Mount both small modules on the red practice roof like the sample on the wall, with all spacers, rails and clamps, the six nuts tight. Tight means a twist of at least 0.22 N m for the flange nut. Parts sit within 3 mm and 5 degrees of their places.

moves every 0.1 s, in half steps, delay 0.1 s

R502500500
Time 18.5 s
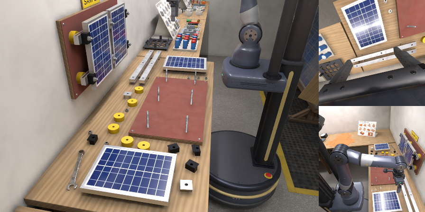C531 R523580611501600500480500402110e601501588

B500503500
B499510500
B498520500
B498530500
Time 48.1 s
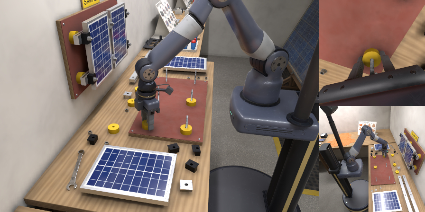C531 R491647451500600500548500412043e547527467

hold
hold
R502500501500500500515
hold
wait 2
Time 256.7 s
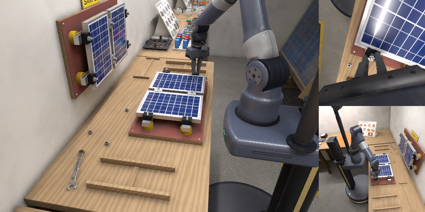C531 R549632547500600499424500435020e574512494

R500498500502388499500
R499498498500386500500
R499500498500384500500
R502500499500386500500
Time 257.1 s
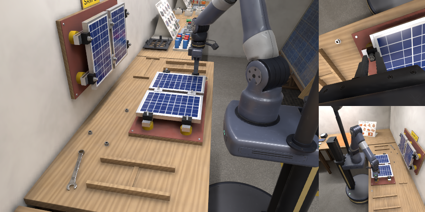C531 R549632547500600500500500400020e574512494

R502500499502386499500
R500500500502386499500
R499498498500384500500
R500498500500392500500
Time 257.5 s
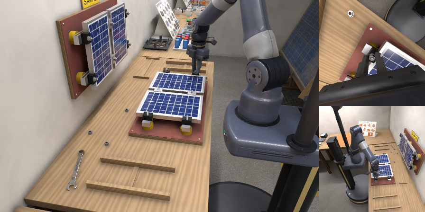C531 R549632547500600500576500435020e574512494

R502500499500434500500
R502500499500476500500
hold
hold
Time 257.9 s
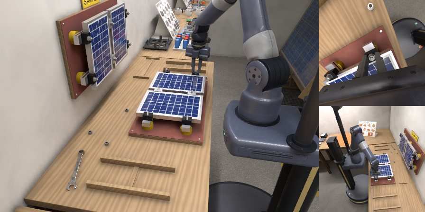C531 R549632547500600499592500460020e574512494

R500498500502502499480
R500500500500512500500
R499500498500552500500
R499500498500592500500
R499500498500610500500
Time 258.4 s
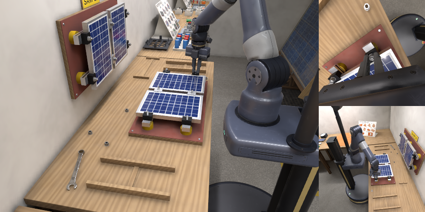C531 R549632547500600500578500437012e574512494

R499500498500614500500
R500500500500616500500
R500500500499616502500
R500500500501616502500
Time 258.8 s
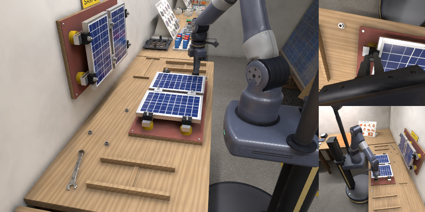C531 R549632547500600500503500400012e574512494

R500500500500616500500
R500500500500616500500
R500500500500616500500
R500500500500616500500
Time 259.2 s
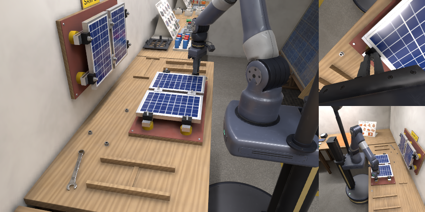C531 R549632547500600500426500433012e574512494

R500500500501614502500
R500500500501616502500
R500500500499614502500
R500500500499616502500
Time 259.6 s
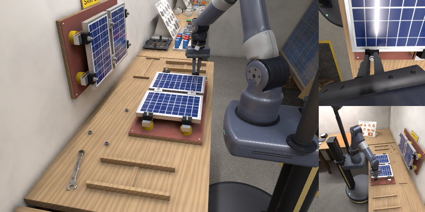C531 R549632547500600500401500514012e574512494

R500500500500614500500
R500500500500616500500
R502500499500616500500
R502500499500616500500
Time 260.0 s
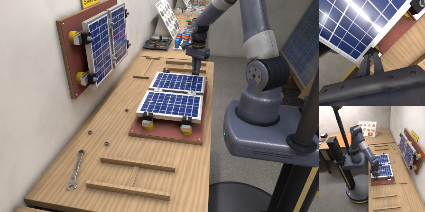C531 R549632547500600500446500584012e574512494

R502500499500616500500
R502500499500616500500
R502500499501618502500
R502500499501616502500
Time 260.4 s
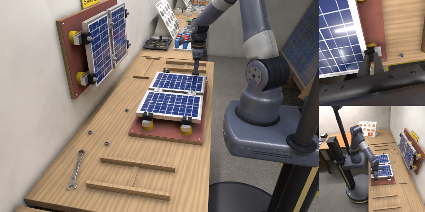C531 R549632547500600500530500596012e574512494

R502500499498608501500
R502500499498566501500
R502500499500524500500
hold
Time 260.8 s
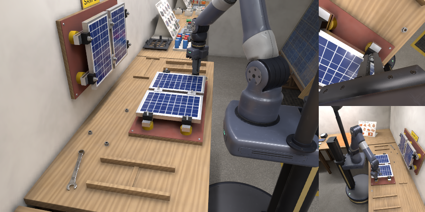C531 R549632547500600500580500560012e574512494

hold
R502500499500496500510
R502500499500486500508
R502500499500448500500
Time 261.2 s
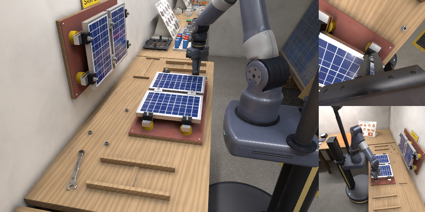C531 R549632547500600500578500563020e574512494

R499498498500408500500
R499498498502390499500
R500500500502386499500
R500500500500382500500
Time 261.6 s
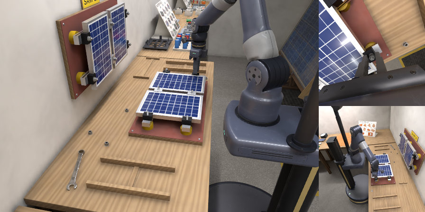C531 R549632547500600500523500597020e574512494

R500500500500386500500
R502498499500386500500
R501498498500386500500
R499498498500384500500
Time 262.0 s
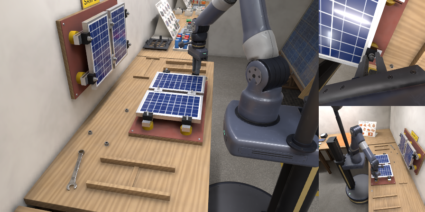C531 R549632547500600500440500580020e574512494

R500500500500386500500
R500500500500386500500
R500500500502384499500
R500500500502386499500
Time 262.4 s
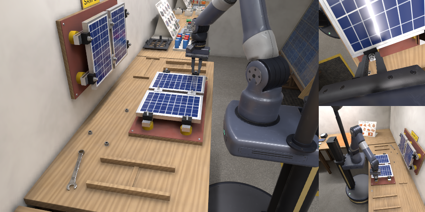C531 R549632547500600500400500506020e574512494

R501500498500386500500
R501498498500386500500
R500498500500386500500
R500500500500384500500
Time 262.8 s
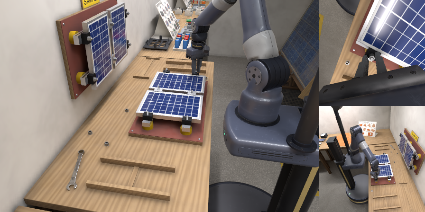C531 R549632547500600500431500428020e574512494

R500500500502384499500
R502498499502386499500
R501498498500386500500
R500500500500386500500
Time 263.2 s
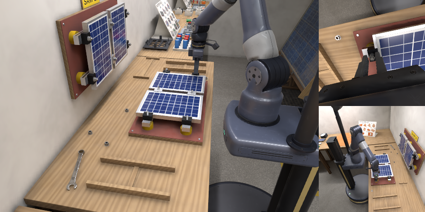C531 R549632547500600500511500401020e574512494

R500500500502386499500
R500500500502384499500
R499498498500394500500
R501500498500434500500
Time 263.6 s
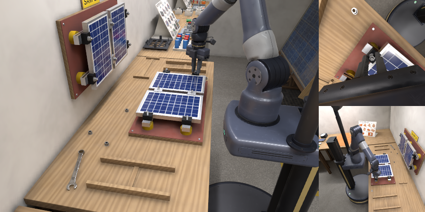C531 R549632547500600500582500443020e574512494

R502500499500476500500
R500498500500496500500
R500498500
R500500500500500500480
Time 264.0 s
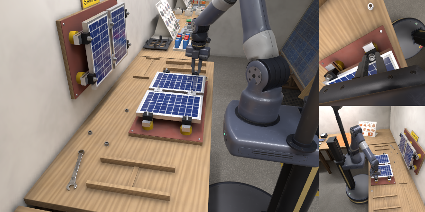C531 R549632547500600499592500461020e574512494

R500500500500502500500
R500500500500512500500
R499498498500552500500
R500498500500594500500
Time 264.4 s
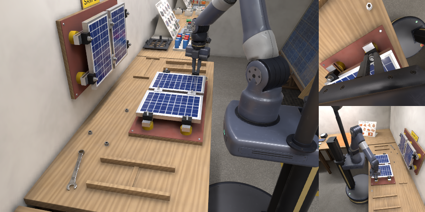C531 R549632547500600499584500445012e574512494

R500498500500612500500
R500498500500614500500
R500498500500616500500
R500498500500616500500
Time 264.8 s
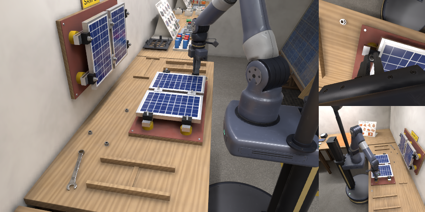C531 R549632547500600500514500401012e574512494

R500498500500614500500
R500498500500616500500
R500498500500614500500
R500498500500616500500
